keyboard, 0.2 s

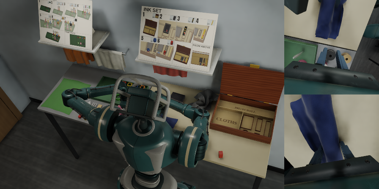R -105 1496 1095, 0 100 0, 45 0 89, 54. L -277 1416 1118, 14 99 -5, -40 1 -92, 29. Base. Camera 1512, -11 75 65, 99 15 0

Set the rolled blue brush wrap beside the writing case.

R> d1 r1 w1 x3
